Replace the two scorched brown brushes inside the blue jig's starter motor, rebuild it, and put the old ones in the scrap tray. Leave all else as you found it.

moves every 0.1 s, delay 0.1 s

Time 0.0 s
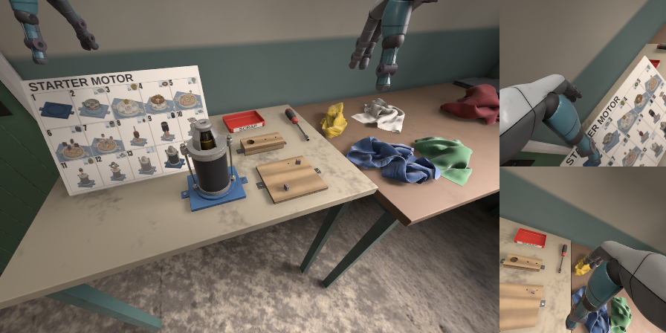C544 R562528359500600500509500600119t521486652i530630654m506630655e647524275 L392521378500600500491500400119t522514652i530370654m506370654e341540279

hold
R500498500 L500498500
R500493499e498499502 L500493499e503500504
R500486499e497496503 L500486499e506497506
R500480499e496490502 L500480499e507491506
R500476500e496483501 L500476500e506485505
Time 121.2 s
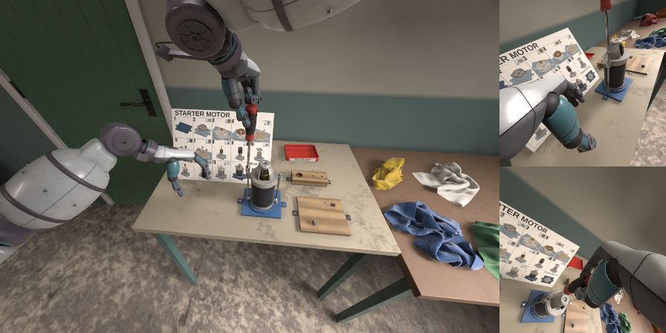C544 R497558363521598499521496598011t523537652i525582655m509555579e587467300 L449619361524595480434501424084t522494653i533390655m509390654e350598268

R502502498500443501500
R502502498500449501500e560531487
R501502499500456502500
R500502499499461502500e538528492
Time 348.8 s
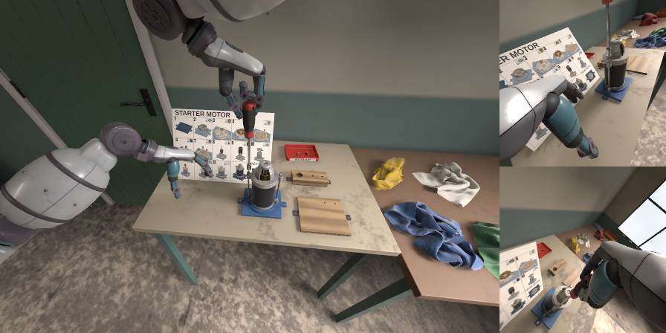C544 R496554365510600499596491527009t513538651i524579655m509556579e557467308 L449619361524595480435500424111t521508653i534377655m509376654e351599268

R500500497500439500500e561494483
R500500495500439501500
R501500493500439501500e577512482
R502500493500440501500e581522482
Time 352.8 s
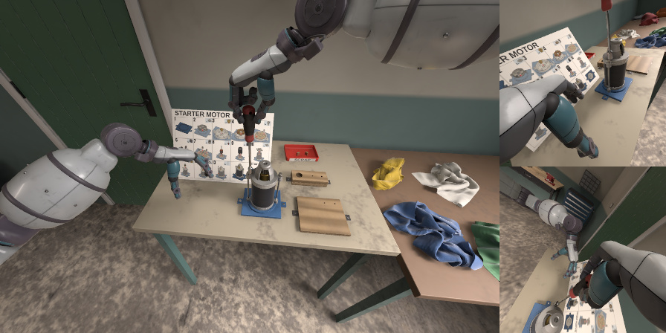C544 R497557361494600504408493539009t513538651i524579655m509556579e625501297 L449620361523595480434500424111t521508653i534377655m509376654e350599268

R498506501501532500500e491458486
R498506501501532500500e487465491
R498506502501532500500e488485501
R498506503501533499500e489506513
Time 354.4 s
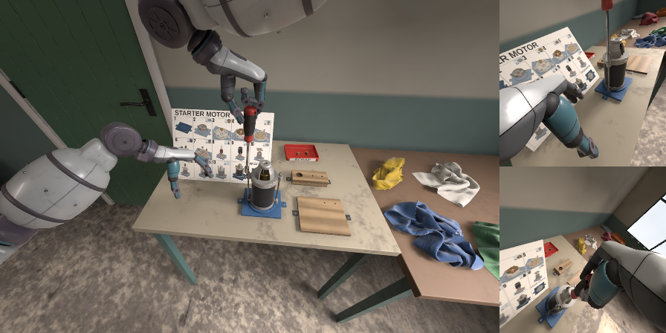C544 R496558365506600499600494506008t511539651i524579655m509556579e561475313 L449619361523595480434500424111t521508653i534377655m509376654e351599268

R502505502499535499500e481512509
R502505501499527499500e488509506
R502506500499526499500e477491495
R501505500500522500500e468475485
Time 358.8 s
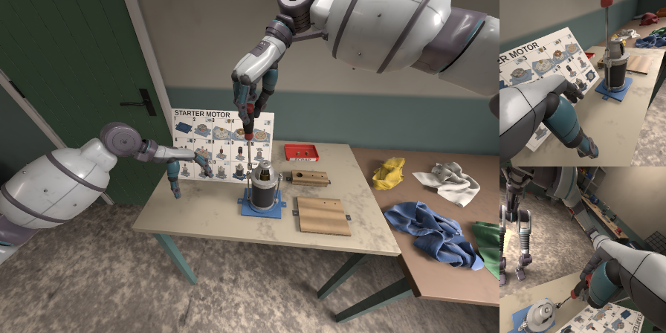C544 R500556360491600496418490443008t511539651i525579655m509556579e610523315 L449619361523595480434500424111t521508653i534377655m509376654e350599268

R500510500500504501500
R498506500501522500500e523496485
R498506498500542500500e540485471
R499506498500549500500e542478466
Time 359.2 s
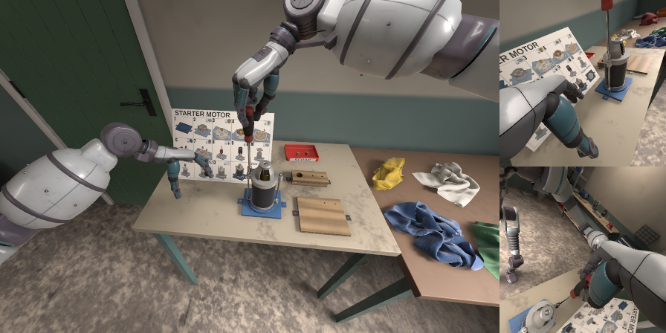C544 R499557360490600498405490469008t511539651i525579654m509556579e618521309 L449619361524595480435500424111t521508653i534377655m509376654e351599267

R499506498501546501500e532473469
R497506500501541501500e522468473
R496506501501537501500e513464477
R496506502501534500500e506462481
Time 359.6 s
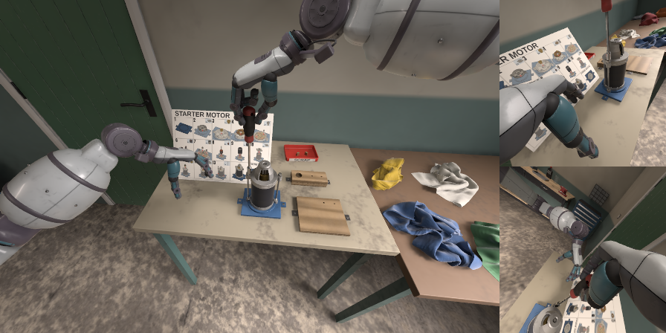C544 R497558360490599504404489527008t511539651i525579654m509556579e627509299 L449620361523595480435500424111t521508653i534377655m509376654e350599268

R497506501501532500500e498461485
R497505501501531500500e491458488
R498506502501531500500e489469494
R497506502501531499500e489491505
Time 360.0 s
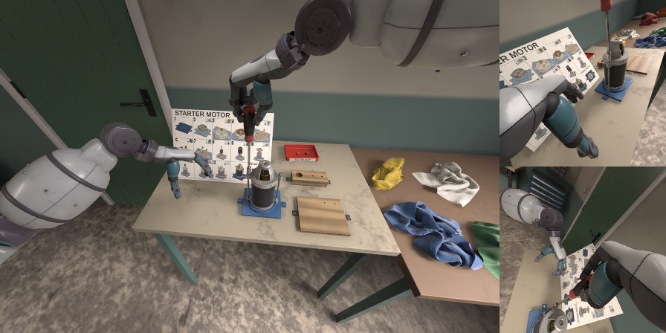C544 R496557360493599508425489565008t511539651i525579654m509556579e624493294 L449619361523595480434500424111t521508653i534377655m509376654e350599268

R497506503500532499500e490511515
R497506504500533500500e485517521
R497506505501538500500e474502522
R496506504501543499500e459485523
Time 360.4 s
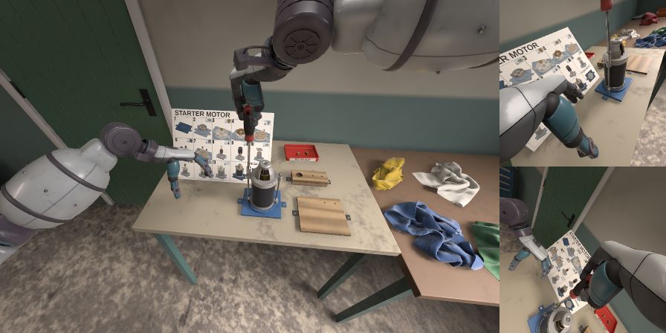C544 R495557361496599510456490589008t510539651i525579654m509556579e621496298 L449619361523595480435500424111t521508653i534377655m509376654e350599268

R495505504501549499500e444475525
R495505506501555498500e430474528
R497505507501558498500e424475526
R498505507501558498500e423475520
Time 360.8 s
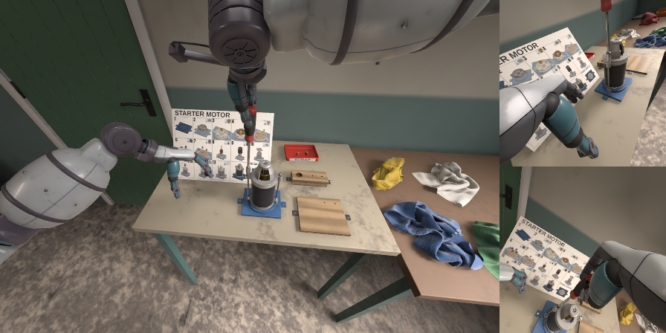C544 R494558363503600509524491597008t510539651i525579654m509556579e602488308 L449619361523595480434500424111t521508653i534377655m509376654e350599268

R500505507501557498500e422469510
R502505506501558498500e425476507
R503505505500560498500e429482504
R503505505500561498500e442498508
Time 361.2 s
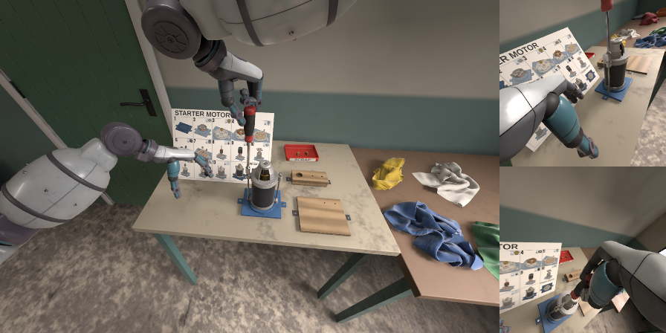C544 R495558365508600503587491549007t510539650i525579654m509556579e573477313 L449619361523595480434500424111t521508653i534377655m509376654e351599268

R503505505500557498500e456509511
R504505504500546498500e472514511
R504505503500536499500e481509506
R503505501500531499500e478496498
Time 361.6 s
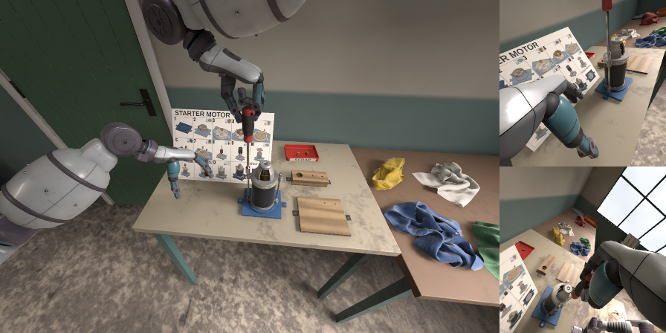C544 R496558366509599496596490474007t510539650i525579654m509556579e554479316 L449619361523595480434500424111t521508653i534377655m509376654e350599267

R502505500500525500500e471481489
R500504501500515500500e477482489
R500504501
hold
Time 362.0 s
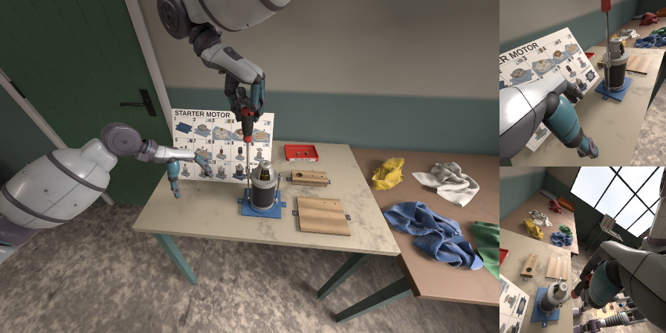C544 R496558366508599493587489452008t510539650i525578654m509556579e546473313 L449619361523595480434500424111t521508653i534377655m509376654e351599268

hold
R501497501
R500490500e504499500
R500490500
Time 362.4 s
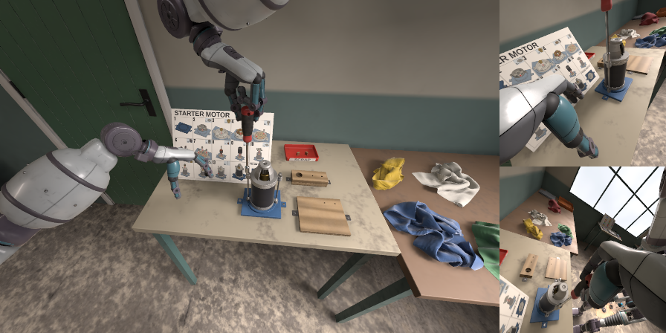C544 R496557366508599493587489453008t510539651i525578654m509556579e546473312 L449619361523595480434500424111t521508653i534377655m509376654e350599267

R500494500
hold
hold
R501502500500500499500
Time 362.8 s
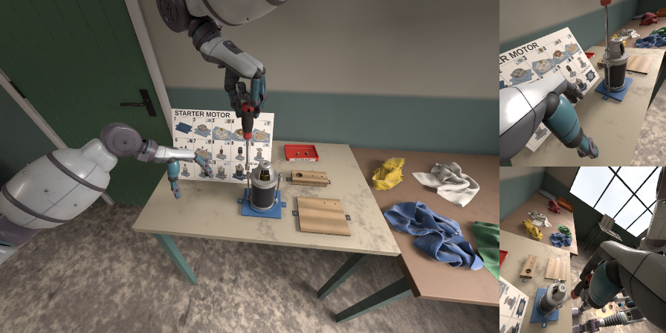C544 R496555366508599493587490453008t510539651i525578654m509556579e547473312 L449619361523595480434500424111t521508653i534377655m509376654e350599268

R501503501499500499500
R501505500499500499500
R500506500
R500508500
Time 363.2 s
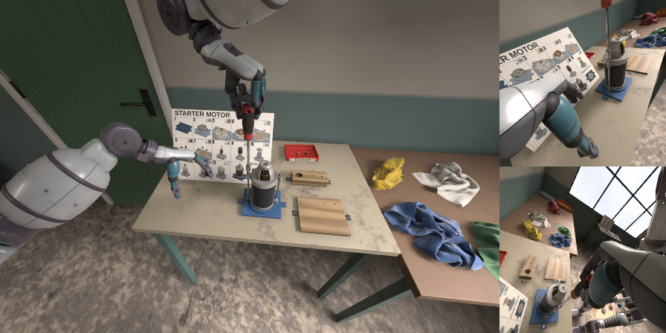C544 R497557366509599493587488453008t510539651i525578654m509556579e546474313 L449619361523595480435500424111t521508653i534377655m509376654e350599267

R500508500500496500500
R498506500500478500500e510503502
R496504499500458500500
R495504498500447500500t517539484
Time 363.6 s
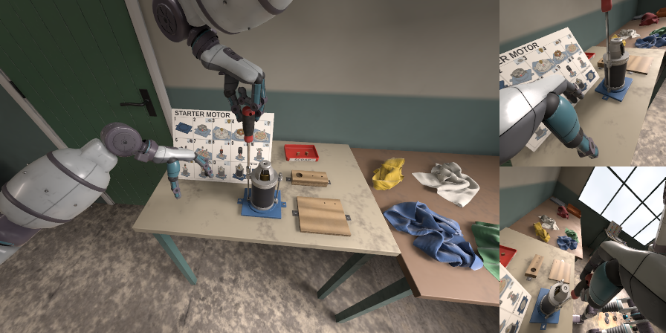C544 R496558366510599495595488470008t510539651i525578654m509556579e548474313 L449620361523595480434500424111t521508653i534377655m509376654e351599268

R496504497500448499500
R498504497500465499500
R500504499500485500500
hold
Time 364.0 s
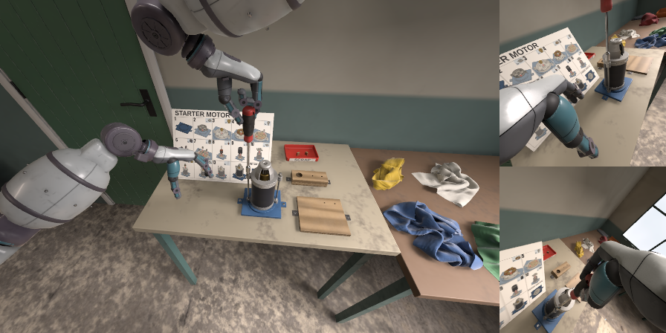C543 R495558366512599501595488528008t510539651i525579655m509556579e557470310 L449619361523595480435500424111t521508653i534377655m509376654e350599268

hold
hold
hold
hold
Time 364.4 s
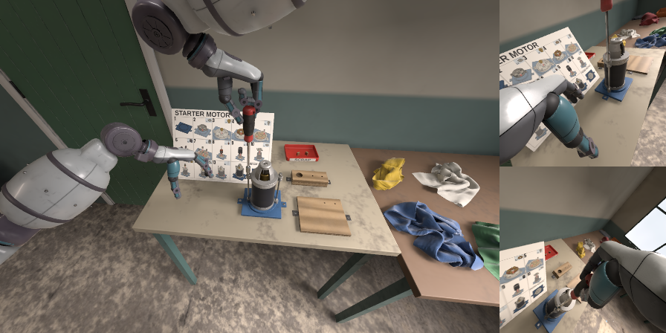C544 R495558366511599501595489528008t511539651i525579655m509556579e558470310 L449619361523595480435500424111t521508653i534377655m509376654e351599268

hold
R500499501t515537486i506462482m500500499e497496497
R500495500t515531489i505467486
R500490500t513525493i503474490
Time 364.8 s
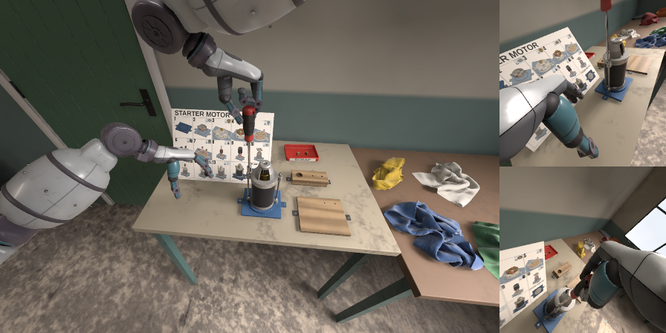C544 R495557365511599501595489528008t511538651i525578654m509556579e558469309 L449619361523595480435500424111t521508653i534377655m509376654e350599267

R500488499t511519495i502480493
Rt507517496i503484495
R500498500t504516496i502486496
R500500501t502514497i502487497
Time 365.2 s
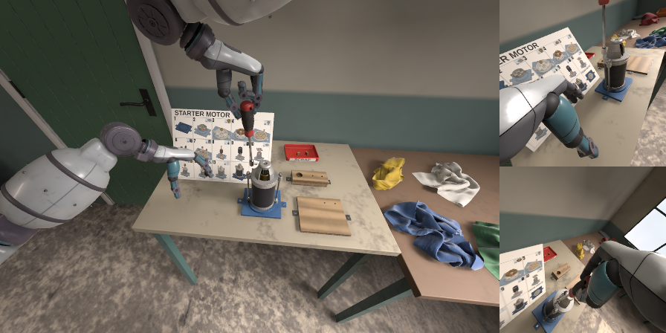C544 R495554365512599501595488528012t518535653i524579654m509556578e558467308 L449619361523595480435500424111t521508653i534377655m509376654e350599268

Rt501513497i501489497
hold
Rt501512497i502489497
Rt501511497
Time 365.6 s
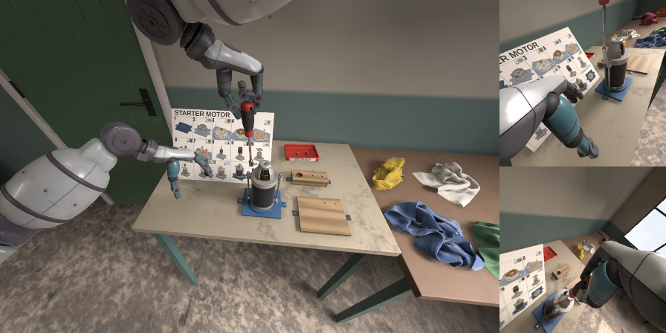C544 R495554365512599501595488528012t517535653i523579655m509556578e558467308 L449619361523595480435500424111t521508653i534377655m509376654e350599267

Rt500511497i502490497
R500499500500499500500t501514496i502487496m500500501
R501492500500495500500t502522493i503480493
R504483501499490500500t503525493i503477492
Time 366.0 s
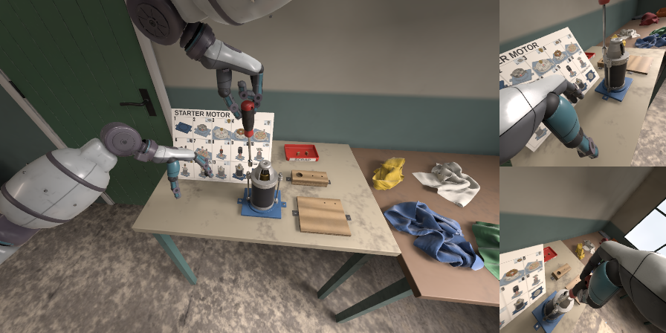C544 R495553365512599502594488531011t514536652i525579655m509556579e559466307 L449619361523595480435500424111t521508653i534377655m509376654e350599267

R513472503498481500500t504525493i503476492
R526466505498473500500e546484479
R542472508498468500500e566488474
R554483510497466500500t507524493e579499473
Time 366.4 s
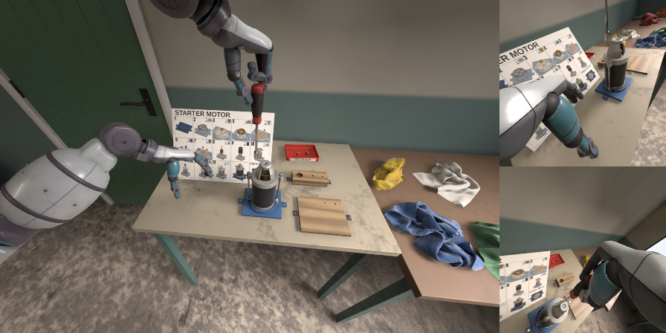C544 R504542368512599503579489561009t511537652i525578655m509556579e576461300 L449619361524595480435500424111t521508653i534377655m509376654e351599267

R561497512497465500500e588513473
R563504513497465501500e591523470
R562512513497466501500e589533469
R560518512498466502500e584542467
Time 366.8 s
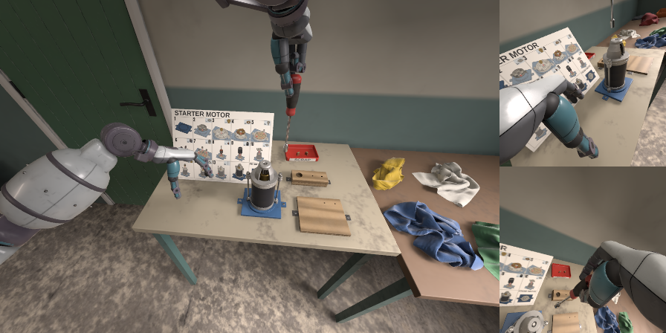C544 R528542373510599504541492591009t511537652i525578655m509556579e610469288 L449619361524595480435500424111t521508653i534377655m509376654e350599267

R559525510498466502500e579548465
R558528509498465502500e571551463
R557529509499466501500e562552463
R555530509500467501500e552552465
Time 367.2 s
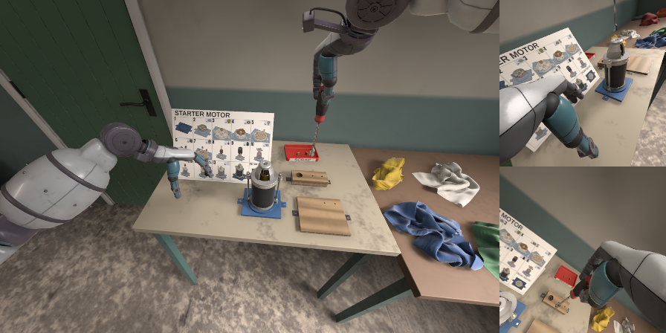C544 R551552377507600506493495600009t511537652i525578655m509556579e638489274 L449619361523595480435500424111t521508653i534377655m509376654e350599267

R551528508500469501500e541546469
R548526507499470501500e531539474
R545524507499472501500
R544524507499473501500
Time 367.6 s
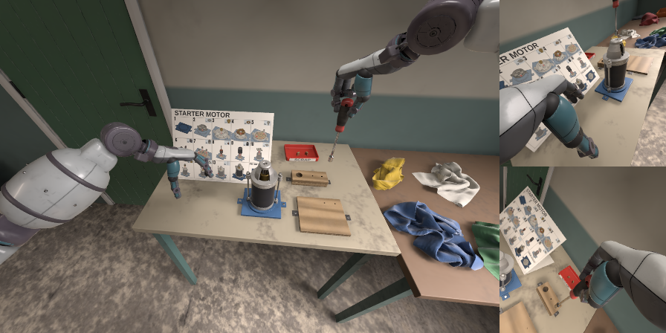C544 R571562380504600507453495588009t511537652i525578655m509556579e652505264 L449619361523595480435500424111t521508653i534377655m509376654e350599267

R544523507500473501500
R544524507500473501500
R544524507500472500500e504526504
R539522507498475500500e499519510
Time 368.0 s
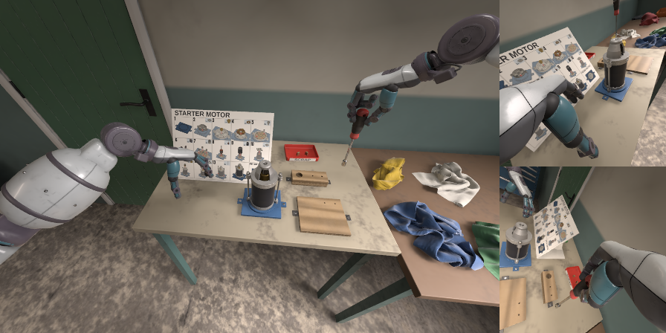C544 R588572383500600508423494564009t511537652i525578655m509556579e656518262 L449619361523595480435500424111t521508653i534377655m509376654e350599267

R527518509496483501500e495512516
R519519511492489502500e489511525
R520524517488489503500e481510537
R525532521485487503500e472513550
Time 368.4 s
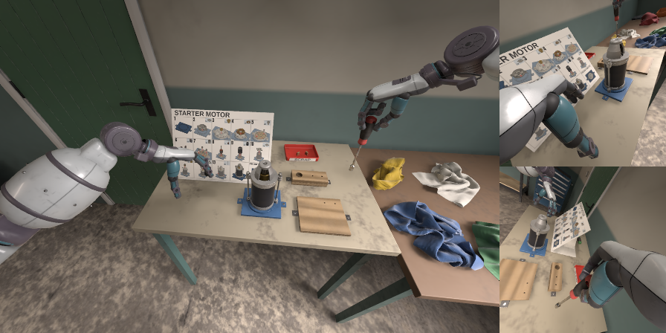C544 R597578386496600501413496549009t511537652i525578655m509556579e655522267 L449619361523595480435500424111t521508653i534377655m509376654e350599268

R527534523484486503500
R525532521485487503500
R518524517488489502500
R512516511491492501500
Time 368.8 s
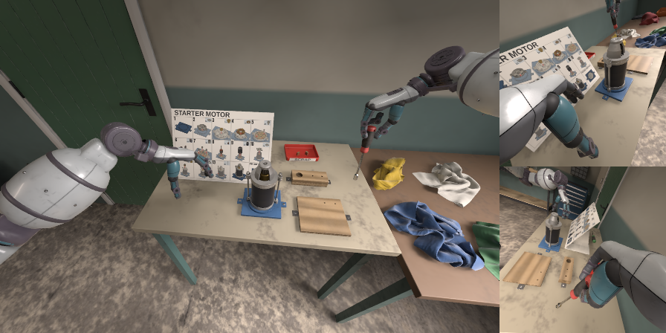C544 R609592394491597478405498531009t510537652i525578655m509556579e638531292 L449619361523595480435500424111t521508653i534377655m509376654e350599267

R506507504
hold
R500499499
R500500500
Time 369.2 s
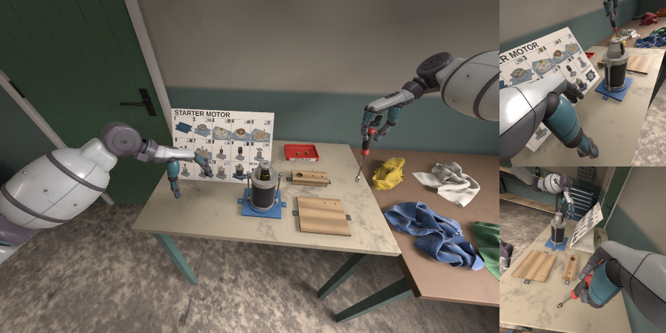C544 R610594396492596474404499528009t510537652i525578655m509556579e633533298 L449619361523595480434500424111t521508653i534377655m509376654e350599268

R500501501t508521494i502480493m500500499
R500504503t508517496i501484495
R500509505501500499500t507514497i500487496
R502515510503500499500t506512498i500489497
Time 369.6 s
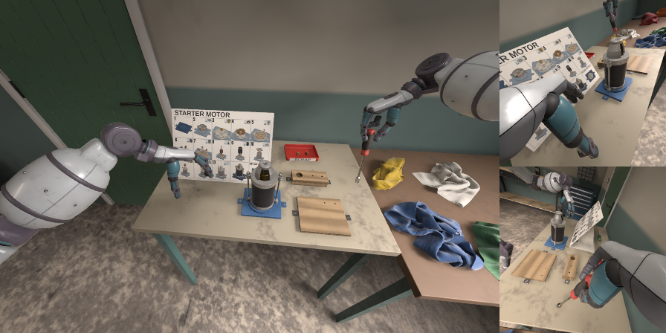C544 R610596396492596474404500528010t511537652i525578655m509556578e633534298 L449619361523595480435500424111t521508653i534377655m509376654e350599267

R504520516506500498500t505511498i501490497e491506510
R506524524509500497500t505510498i501490497
R507526530512500496500t505510498i501491498
R508533532513499496500t505509498i501492498
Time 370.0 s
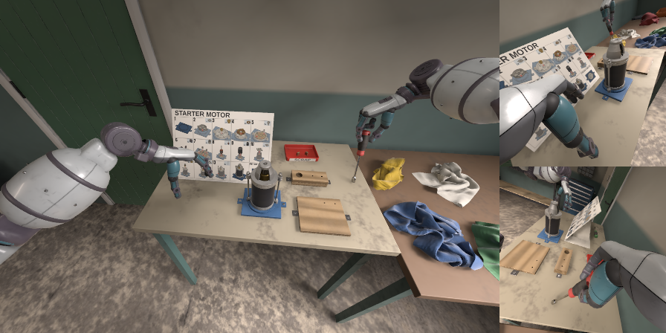C544 R612602405495598483404500528010t513536652i524578655m509556578e629536302 L449619361523595480434500424111t521508653i534377655m509376654e351599268

R508536532514499496500
R508533531515500496500t506503500i500497499
R506534526515500495500t505501501e495516503
R505536521515500495500t503495503i499505502m500498515e500516500
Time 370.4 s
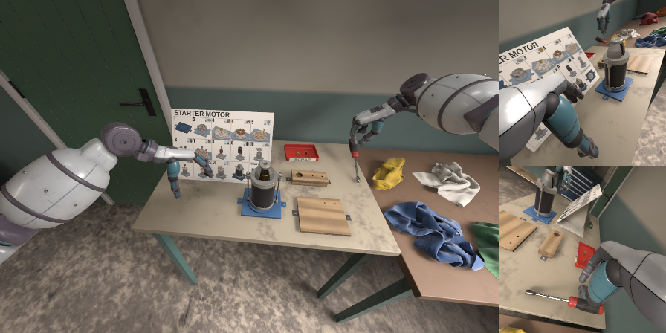C544 R615618419501600504404500527000t521545651i525570652m509556578e622546307 L449619361523595480434500424111t521508653i534377655m509376654e350599267

R504537518514500496500t501498502i499504502e503517496
R503537515513500497500t500500502i499502502
R502532510511500497500t500504501i500498501
R502517505t500505500i500496500
